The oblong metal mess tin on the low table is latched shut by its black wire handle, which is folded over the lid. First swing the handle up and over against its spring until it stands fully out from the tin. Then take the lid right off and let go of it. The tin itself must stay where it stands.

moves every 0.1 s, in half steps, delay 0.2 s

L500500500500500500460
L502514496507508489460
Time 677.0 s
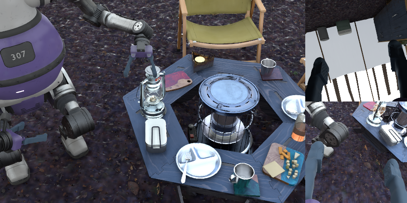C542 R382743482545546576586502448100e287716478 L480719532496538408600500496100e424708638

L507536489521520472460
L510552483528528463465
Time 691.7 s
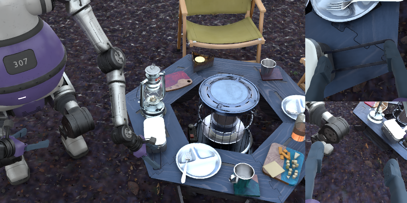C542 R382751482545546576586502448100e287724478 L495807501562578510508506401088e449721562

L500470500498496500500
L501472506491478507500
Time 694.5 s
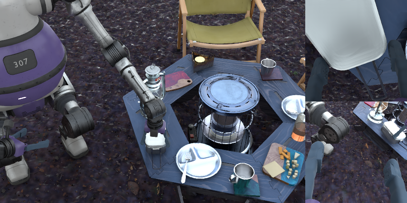C542 R382751482545546576586502448100e287724478 L494806519500600500599500487100e450725581

L500500500500500500488
hold
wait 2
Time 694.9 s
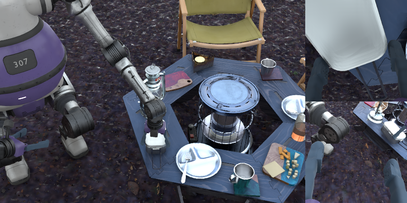C542 R382751482545546576586502448100e287724478 L494806519500600500599500487100e450725581

L500498500
L500492500
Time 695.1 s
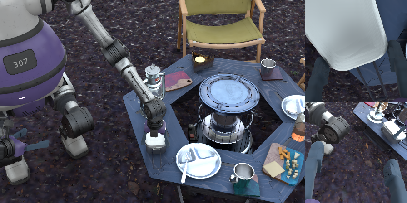C542 R382751482545546576586502448100e287724478 L494806519500600500599500487097e450725581

L500482500
L500472500
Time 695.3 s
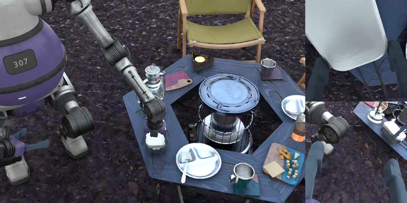C542 R382751482545546576586502448100e287724478 L494806519500600500599500487097e450725581

L500466500
L500478500
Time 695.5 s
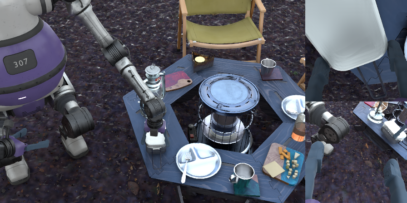C542 R382751482545546576586502448100e287724478 L494804519500600500599500487097e450725582

hold
L500500500
